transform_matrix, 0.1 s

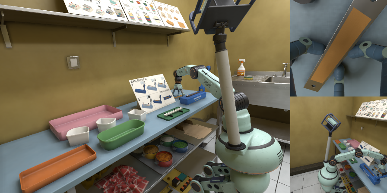R 572 -314 -1, 0 0 -100, 100 -5 0, 36, tips 0 -31 132, 19 13 132, -21 13 131. Base. Camera -306 971 435, 71 -66 -25, -69 -72 -7
matrix: 0.050 0.999 0.003 0.572 0.999 -0.050 0.003 -0.314 0.003 0.003 -1.000 -0.001; gripper: 0.036; thumb: 0.000 -0.031 0.132; index: 0.019 0.013 0.132; middle: -0.021 0.013 0.131
base: 0.000 0.000 0.000

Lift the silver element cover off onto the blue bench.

matrix: 0.050 0.999 0.005 0.572 0.999 -0.050 0.004 -0.314 0.004 0.005 -1.000 -0.002; gripper: 0.037; thumb: 0.000 -0.032 0.133; index: 0.020 0.013 0.132; middle: -0.022 0.014 0.131
